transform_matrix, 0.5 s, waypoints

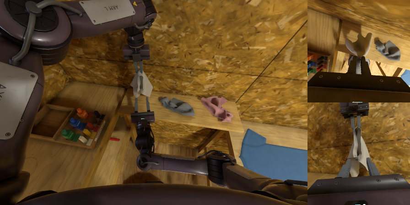R 527 61 1152, 96 10 25, 10 -99 0, 44. L 630 73 1261, 2 1 -100, 3 -100 -1, 11. Base. Head 0 52. Camera 133 0 1634, 62 0 -79, 0 -100 0
right matrix: -0.254 0.100 0.962 0.527 -0.025 -0.995 0.097 0.061 0.967 0.001 0.255 1.152; gripper: 0.044
left matrix: 1.000 0.026 0.018 0.630 0.025 -1.000 0.006 0.073 0.018 -0.006 -1.000 1.261; gripper: 0.011
base: 0.000 0.000 0.000
head: 0.000 0.900

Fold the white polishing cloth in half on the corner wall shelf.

right matrix: -0.251 0.101 0.963 0.527 -0.024 -0.995 0.098 0.061 0.968 0.002 0.252 1.152
left matrix: 1.000 0.027 -0.004 0.630 0.027 -1.000 0.005 0.073 -0.004 -0.005 -1.000 1.262; gripper: 0.006
base: -0.001 0.001 0.000
head: -0.014 0.899
